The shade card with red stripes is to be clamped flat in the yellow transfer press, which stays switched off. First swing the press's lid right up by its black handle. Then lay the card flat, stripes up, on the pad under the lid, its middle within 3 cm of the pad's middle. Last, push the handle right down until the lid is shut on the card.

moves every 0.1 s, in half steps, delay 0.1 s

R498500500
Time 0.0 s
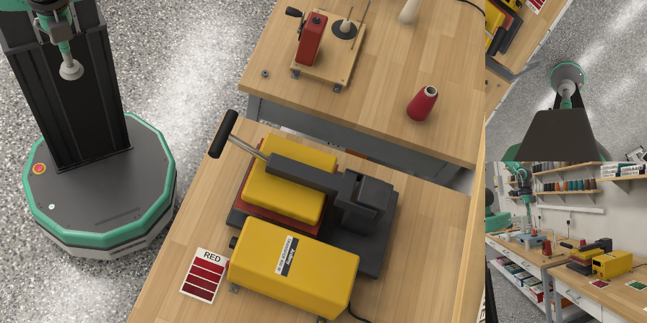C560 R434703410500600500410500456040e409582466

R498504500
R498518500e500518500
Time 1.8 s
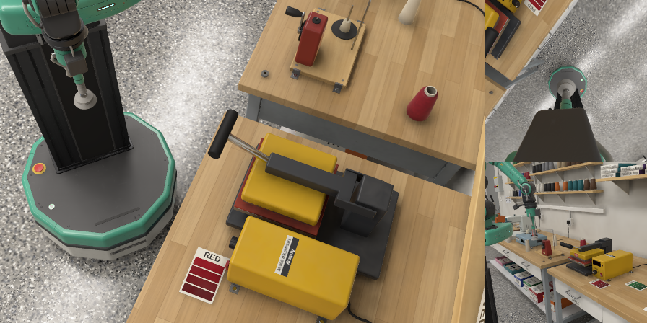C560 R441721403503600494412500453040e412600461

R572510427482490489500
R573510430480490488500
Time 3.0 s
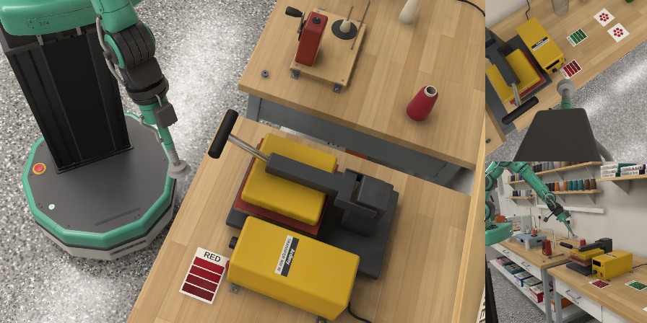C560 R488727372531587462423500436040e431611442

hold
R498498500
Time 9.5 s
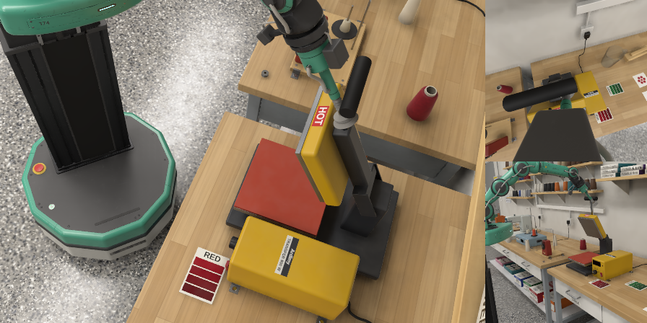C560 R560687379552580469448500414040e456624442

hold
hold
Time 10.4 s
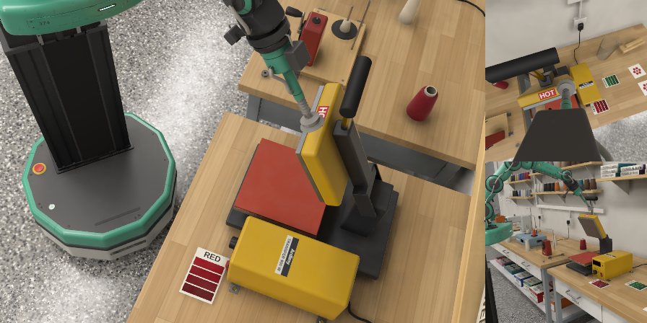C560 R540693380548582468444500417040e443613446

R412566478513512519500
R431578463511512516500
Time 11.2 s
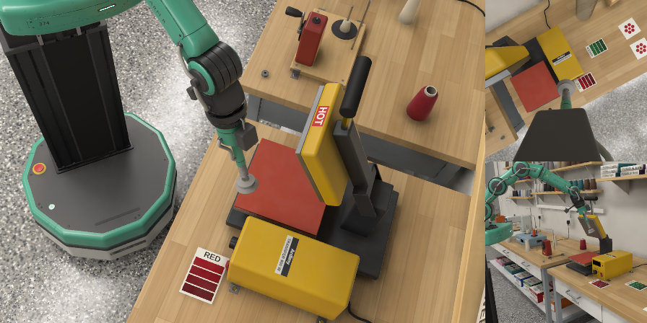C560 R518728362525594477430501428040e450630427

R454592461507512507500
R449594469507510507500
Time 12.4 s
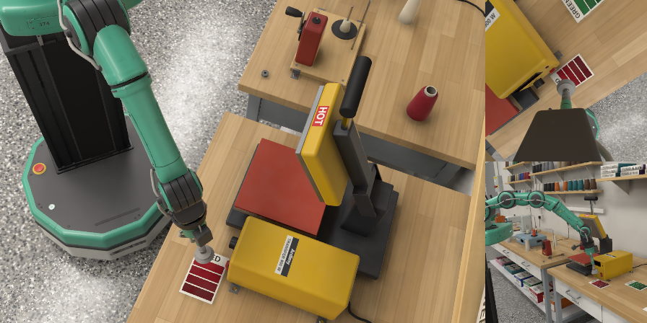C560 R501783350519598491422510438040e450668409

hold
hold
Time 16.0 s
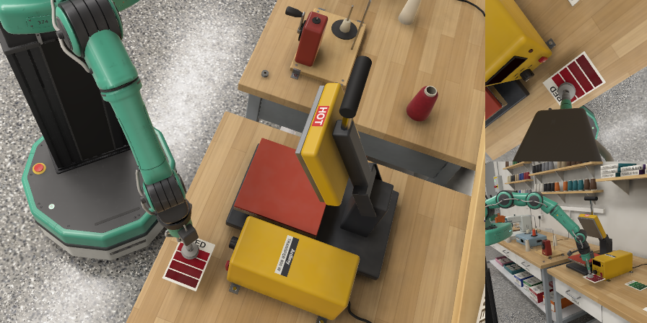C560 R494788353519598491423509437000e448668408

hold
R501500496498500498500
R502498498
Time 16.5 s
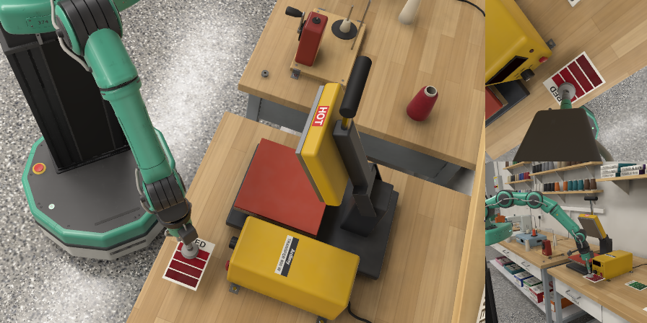C560 R494787354520598490423509437000e448665409

R517444554
R522438569
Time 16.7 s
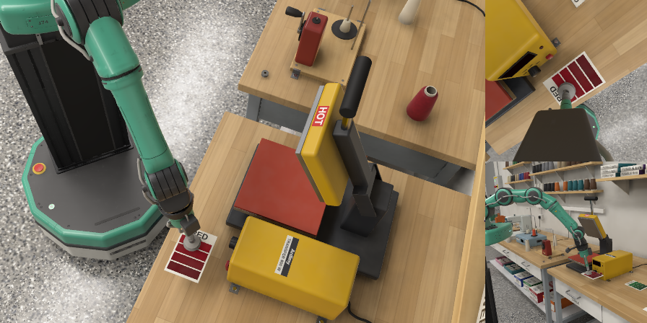C560 R496781360520597490423509437000e449657412

R529448578
R534460583
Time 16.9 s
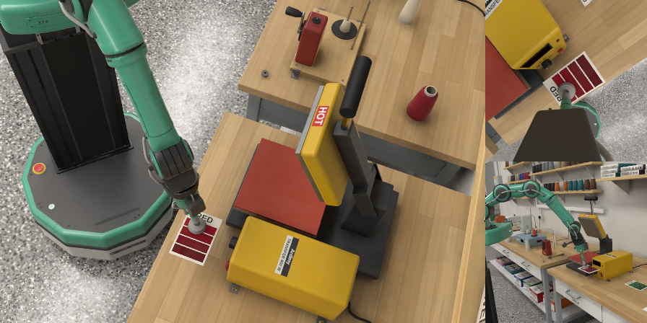C560 R499775368520598490422509438000e451650417

R541474589502500498500
R543484589
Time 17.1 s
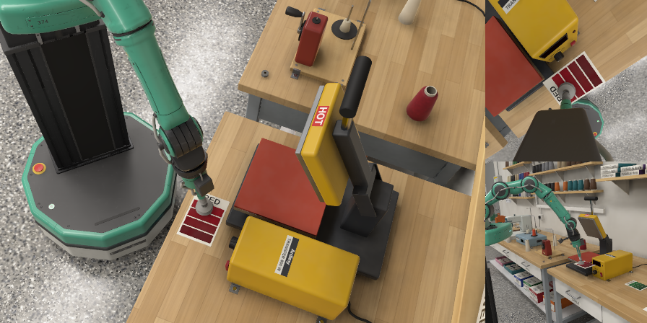C560 R503772378520598490422509438000e454644422

R552492586
R561494580502498498500
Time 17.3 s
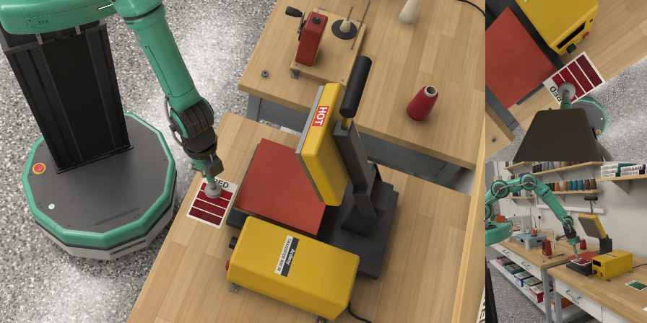C560 R508770388520598490422510438000e457642427

R571496568
R584498554
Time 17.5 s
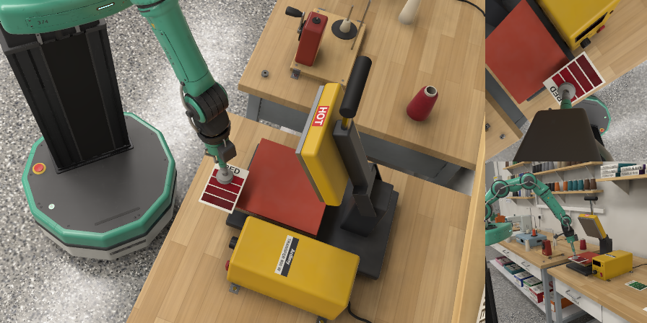C560 R515770396519598491423510437000e461642431

R595502535
R598508521
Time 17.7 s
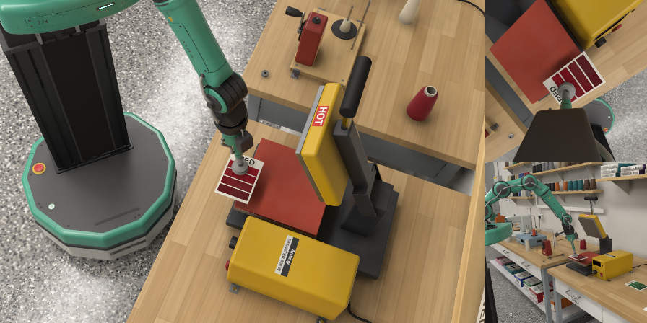C560 R525770400519598492423510437000e465646435

R592512508
R581518502
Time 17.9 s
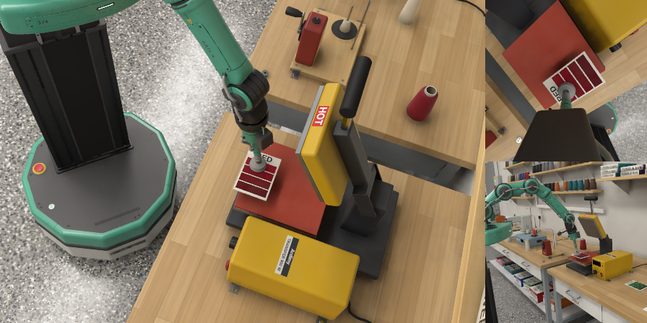C560 R535771402519598492423510437000e470652436

R565526497
R550530495
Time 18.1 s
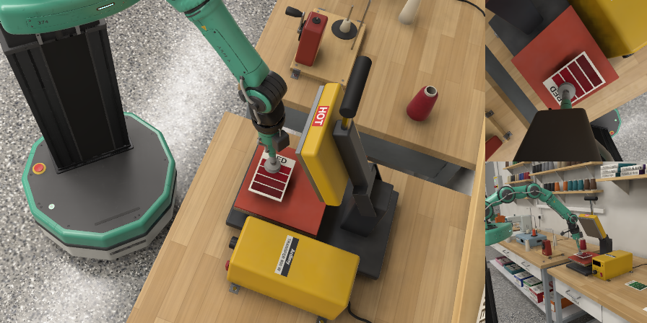C560 R542774402519598492423510437000e473659436

R527528495
R511522496
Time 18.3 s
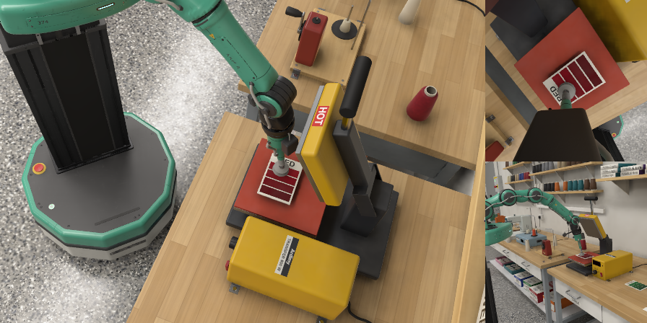C560 R546777402519598492423510437000e474664436

R503512496
R501506496500500500530
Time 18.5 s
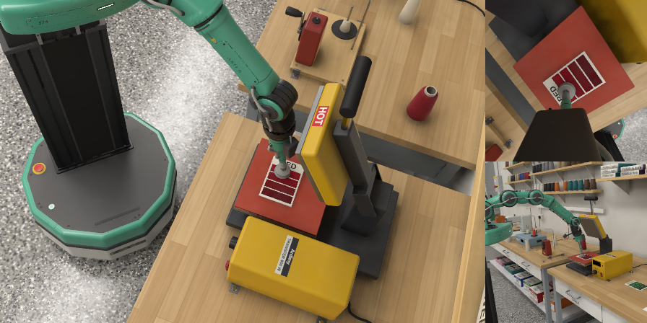C560 R546778402520598492423510437000e475666436

hold
hold
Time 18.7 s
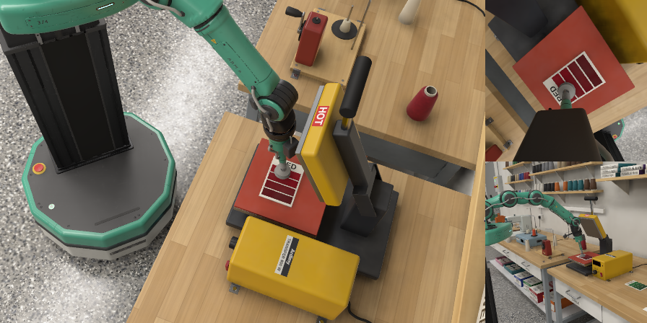C560 R546778402519598492423510437040e475666436

hold
hold
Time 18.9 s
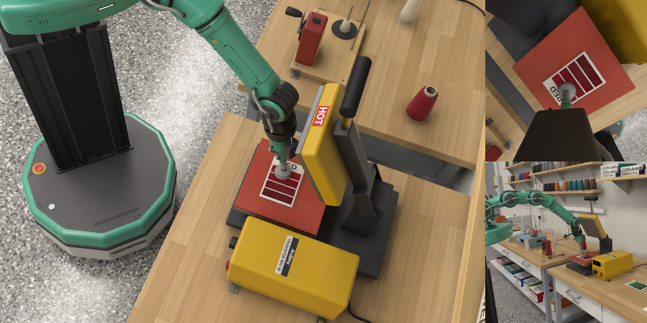C560 R547779401519598492423510437040e475666436

hold
hold
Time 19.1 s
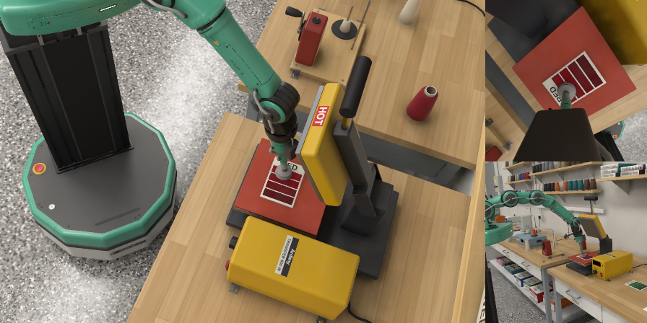C560 R547779401519598492423510437040e475665436

hold
hold
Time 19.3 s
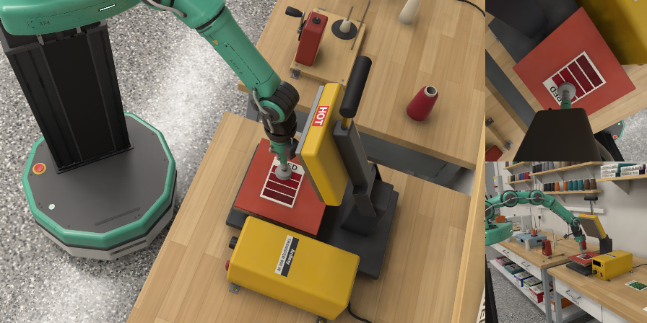C560 R546779401520598492423510437040e474665436

R487478502
R475452504498498498500
R457428504495492495500
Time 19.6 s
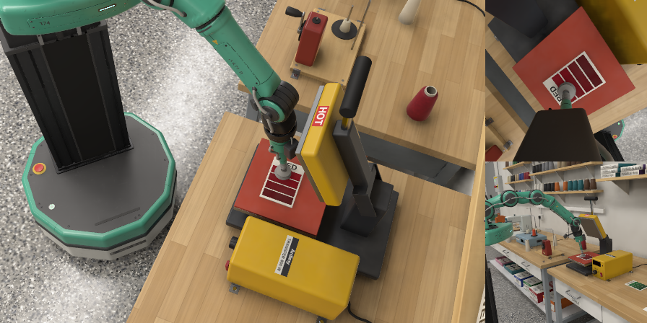C560 R545776401520598492423510437040e473659437

R438418505491486496500
R434410505489484496500
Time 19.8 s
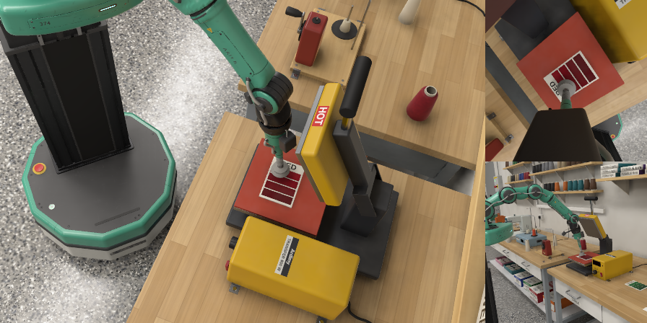C560 R540768402522597490426510434040e468647438

R439406501491486496500
R452400497491488496500
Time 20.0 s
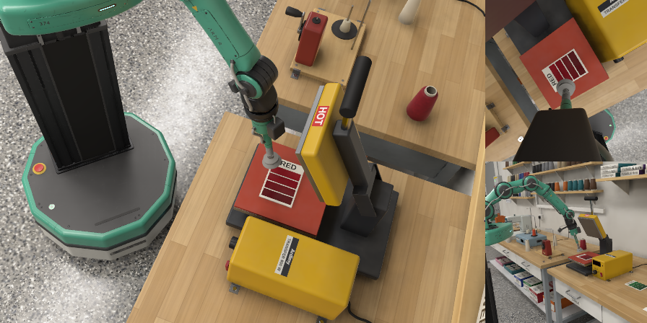C560 R533759402525596487430509429040e463636440

R465396494491488496500
R479392492491490494500
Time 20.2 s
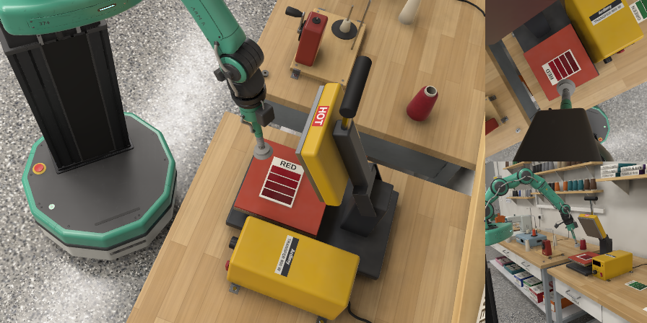C560 R529748401527595485433507426040e456627442

R490390490491492494500
R496390489491492494500
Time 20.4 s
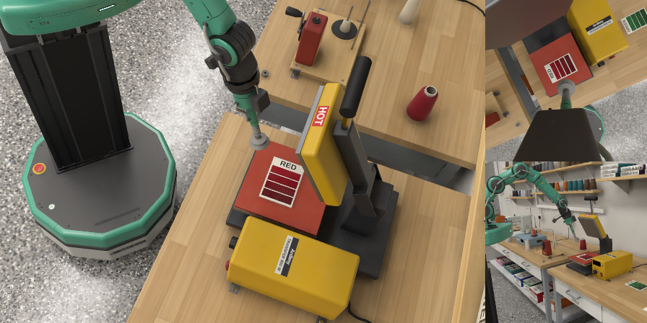C560 R527736400530594482436506424040e451621445

R500390486491492492500
R502390486491494492500
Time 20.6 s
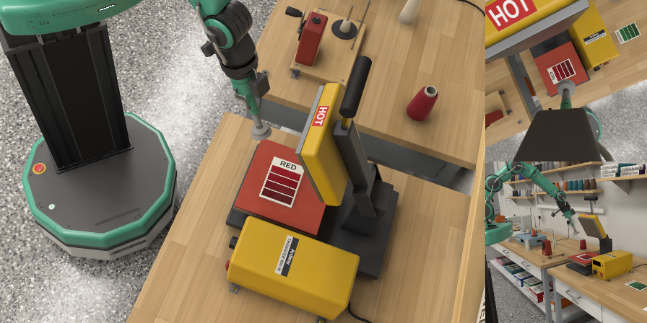C560 R527725399533592480439505421040e446616448

R502390486491494492500
R502388488491494492500
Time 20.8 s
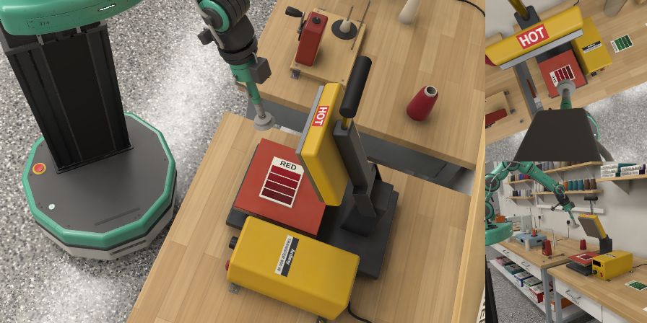C560 R528713397536590478440504420040e442612450

R500390488491494492500
R500392488491494494500
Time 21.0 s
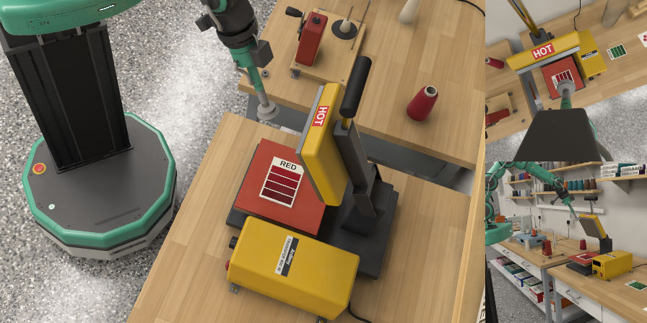C560 R528701396540589476442504418040e437609452

R502398488491494494500
R502420490493494495500
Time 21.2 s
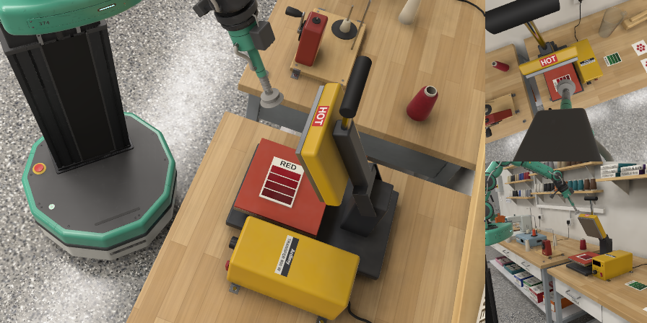C560 R529690395542587474444502417040e434606454

R499442492494496497500
R497470495
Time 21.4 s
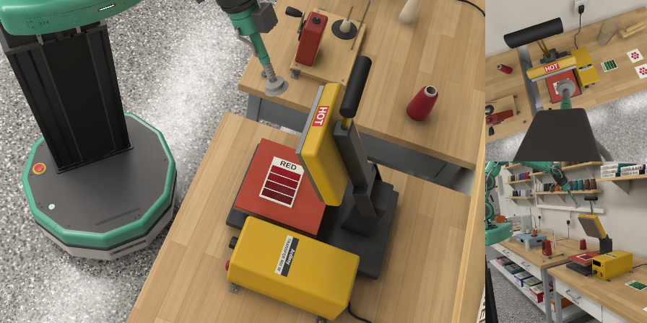C560 R529682394544585473446501416040e433605455

R498488498
hold
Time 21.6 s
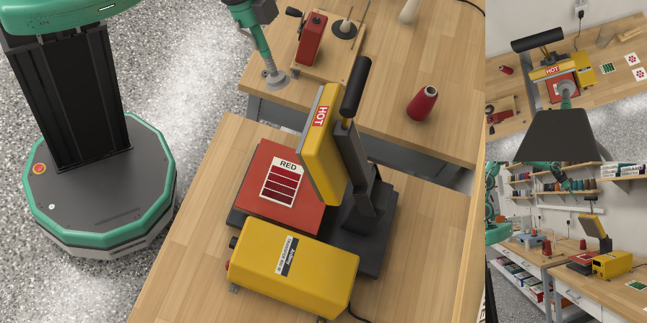C560 R529680393544585472447500415040e432605455

hold
hold
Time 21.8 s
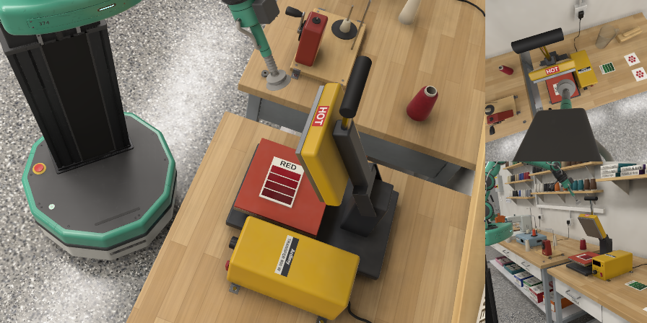C560 R529680393544585472446500416040e433605455

hold
hold
R496500499
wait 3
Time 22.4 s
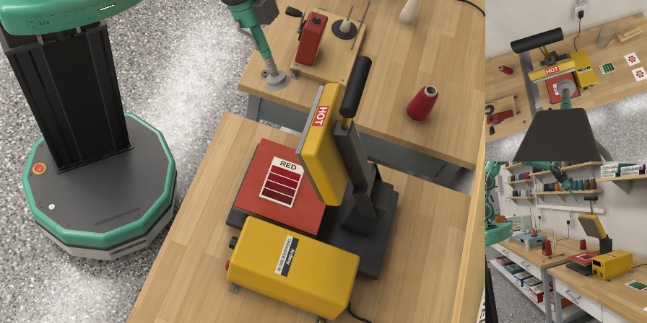C560 R529680393544585472446500416040e433605455

R519480493495500493500
R544462483492498488500
R565446475489496484500
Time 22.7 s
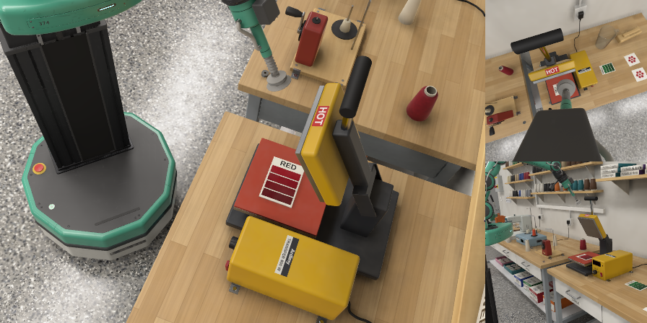C560 R532678392547583470447500416040e434606454

R578440471489496480500
R583436468488498478500
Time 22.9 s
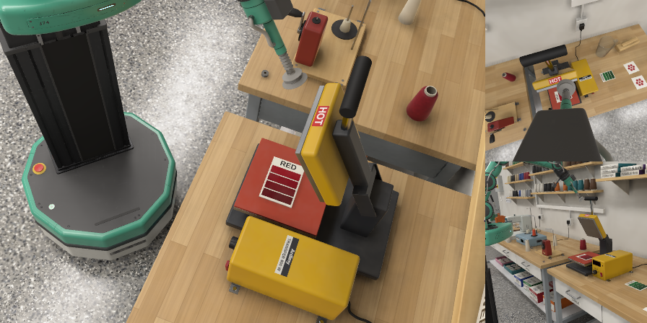C560 R540672389552579468448500415040e437608453

R583438468487498479500
R586460464489496482500
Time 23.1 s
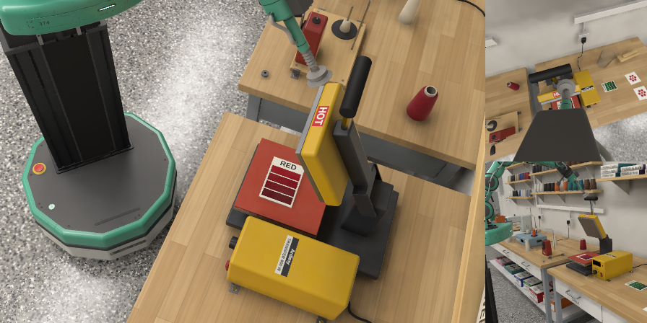C560 R549666386558574465448500414040e442610451

R586488461491498484500
R579526457494500489500
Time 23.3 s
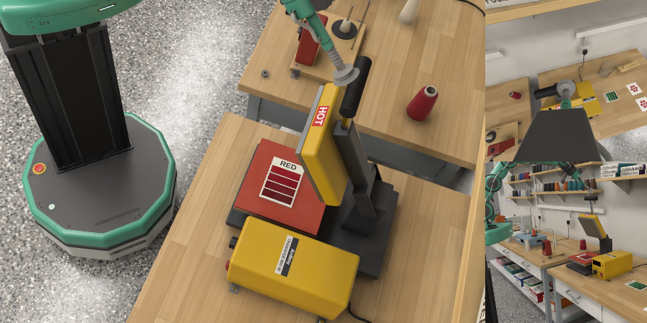C560 R559662382563569464450500414040e448615447

R566550463
R535562476
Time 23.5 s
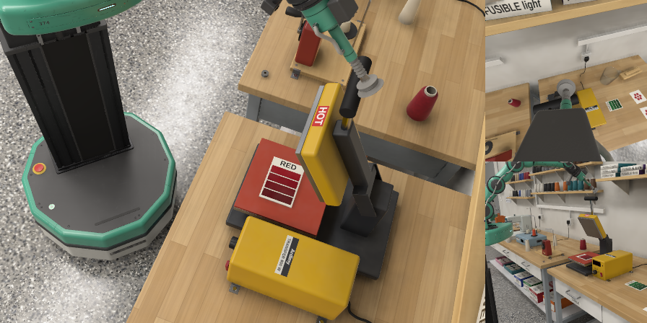C560 R567666378564567462449500414040e455622443

R502556490
R468548507497500495500
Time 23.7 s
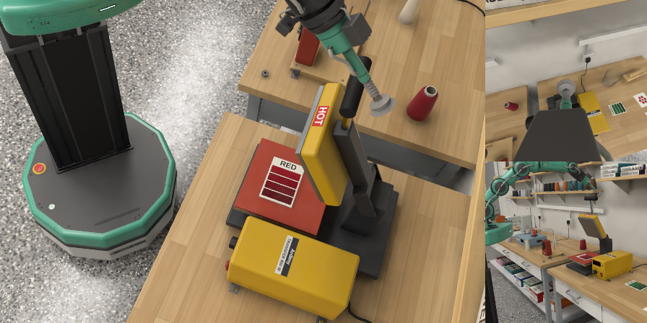C560 R571673375565566462449500414040e456624442

R444542516497502495500
R424540525497502495500
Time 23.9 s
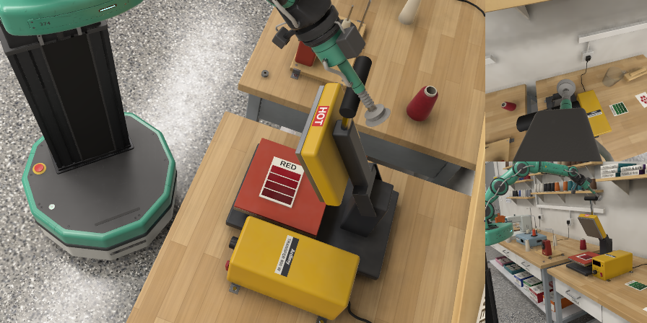C560 R567678376566565461449500414040e452620444

R414550529498504498500
R411556531499504496500
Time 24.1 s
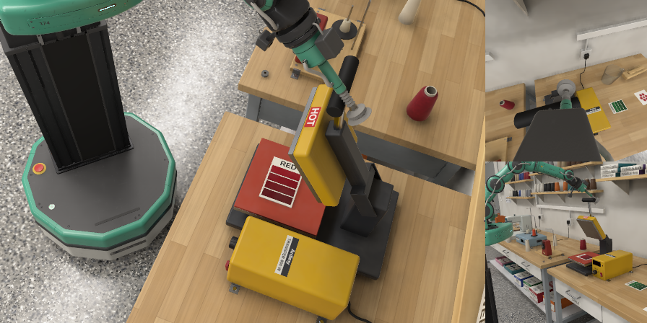C560 R559682379566563460448500414040e446615447

R418558528499502496500
R439546522498502498500
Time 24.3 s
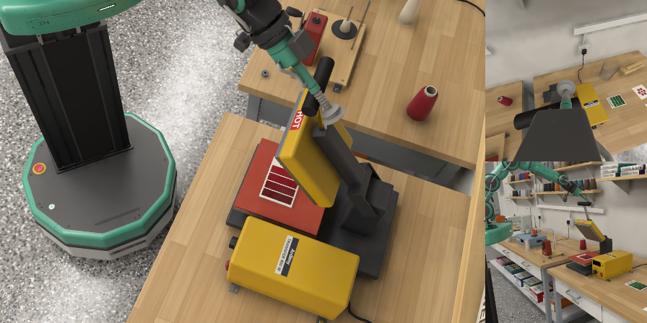C560 R550688382567562458447500415040e441612450

R461530511498502498500
R475520506
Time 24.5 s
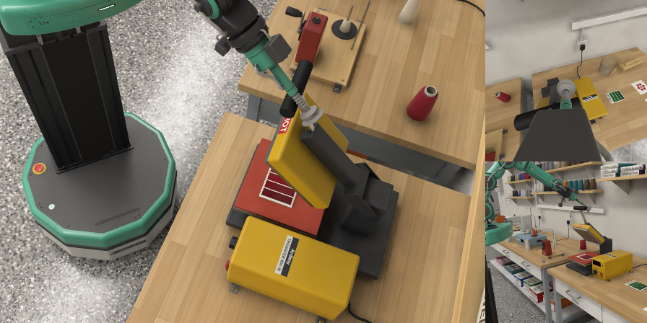C560 R544693384567561457446500416040e439612451

R473522505
R471520505500500498500
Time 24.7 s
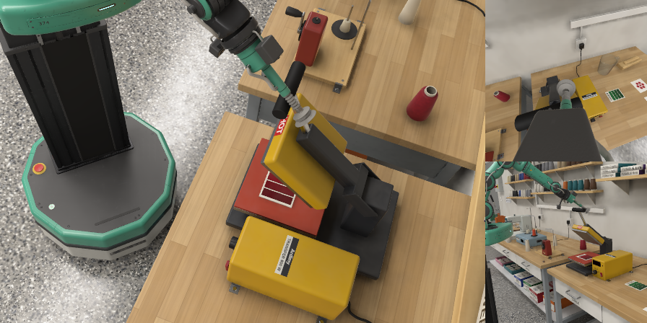C560 R542695385567560457446500416040e438612451

R471520505
R475518504498500498500
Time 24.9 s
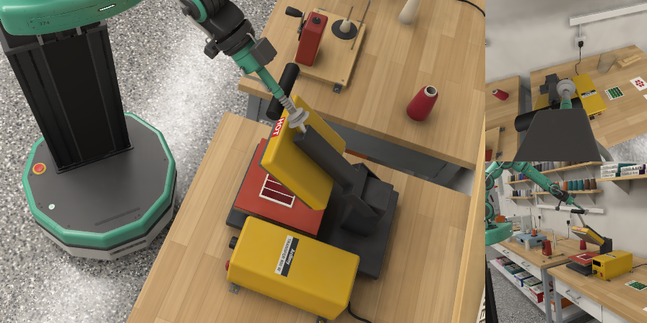C560 R539697386567560456445500416040e437612452

R479518504
R483516503500500498500
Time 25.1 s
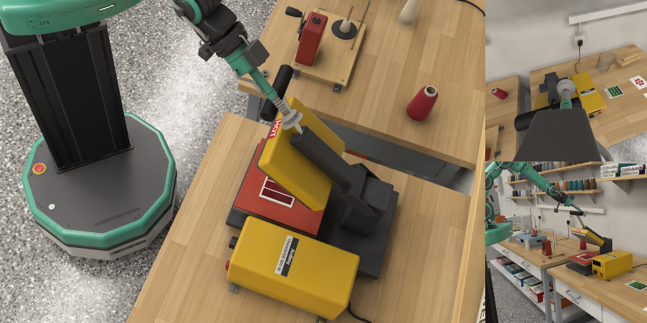C560 R537700386567559456445500416040e436612452

R483516503500500498500
R485516503
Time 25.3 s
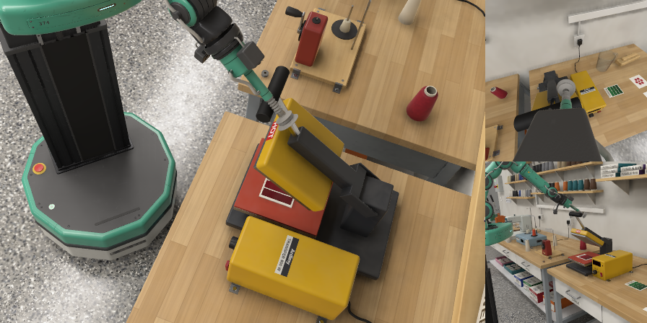C560 R536701387568559456445500416040e436612452

R485514505
R485514505498502498500
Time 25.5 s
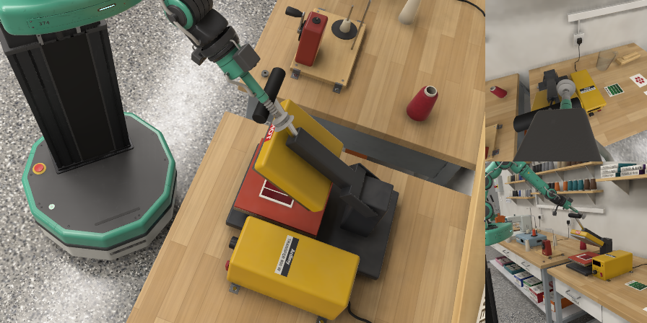C560 R534703387568559456445500416040e436612452

R483516503
R480516500498502500500
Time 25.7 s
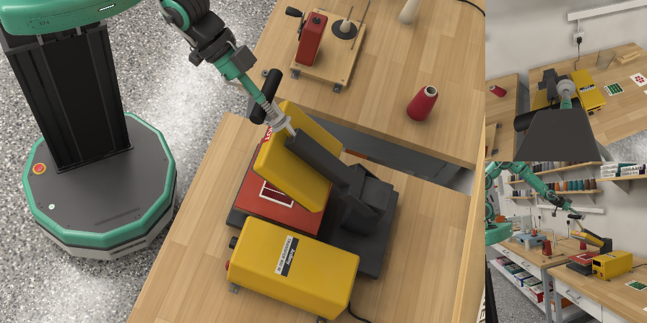C560 R533705388568558455445500417040e436612452

R480516500
R468542509498502498500
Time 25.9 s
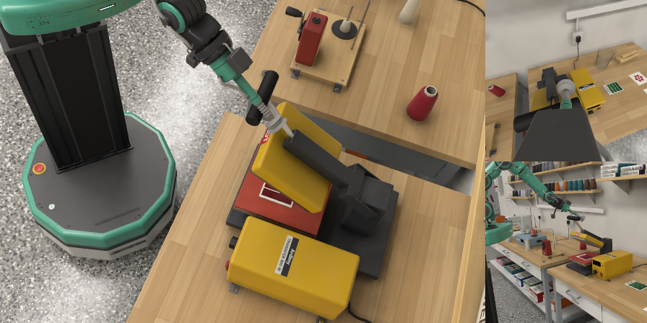C560 R531706388567558454444500417040e436613452

R454572516499502496500
R448590519497502493500
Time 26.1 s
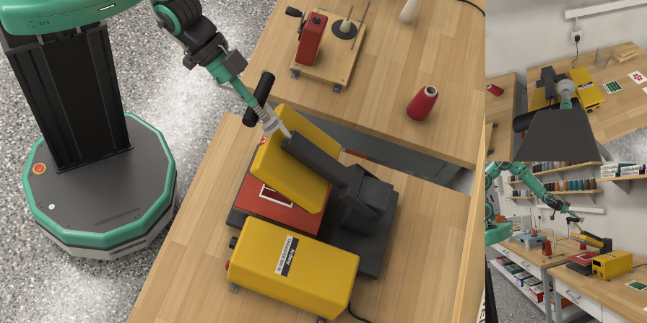C560 R528712389568557453443500418040e437615451

R452592516497502493500
R457594515497502495500
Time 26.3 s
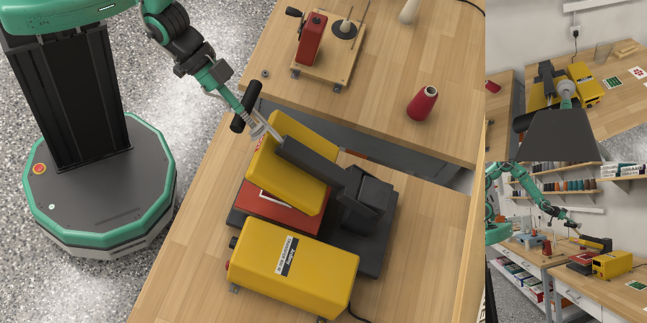C560 R522721391569555452443500418040e439619448

R465592512497502495500
R472580507497502495500
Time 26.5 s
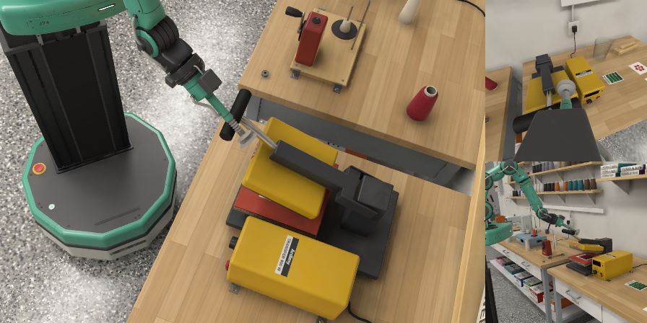C560 R518731392569553451442500418040e443624445

R479568506497502495500
R485552503
